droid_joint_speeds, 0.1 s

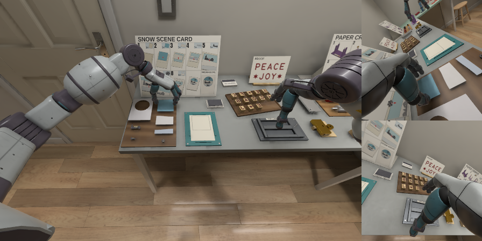R joints 77 53 -45 125 -136 90 -127, 680 -217 156, 0 0 -100, 100 0 0, 119, tips 21 -14 152, 30 130 154, 6 130 155. L joints 69 50 -37 99 86 -76 -41, 710 249 52, 0 0 -100, -31 95 0, 70, tips 21 -13 153, 34 -103 155, 9 -103 155. Torso joints 428. Base. Head 17 51. Camera 213 22 556, 61 18 -77, 29 -96 0

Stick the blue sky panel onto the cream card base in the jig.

[0.00, 0.00, 0.00, 0.00, 0.00, 0.00, 0.00, 0.00, 0.000, 0.000, 0.000, 0.000, 0.000, 0.000, 0.000, 0.000, 0.000, -0.04, 0.03, 0.01, 0.00, 0.02, 0.02, -0.04, 0.42, 0.000, 0.000, 0.000, 0.000, 0.000, 0.000, 0.000, 0.000, 0.000, 0.000, 0.000, 0.000, 0.00, 0.00, 0.00]
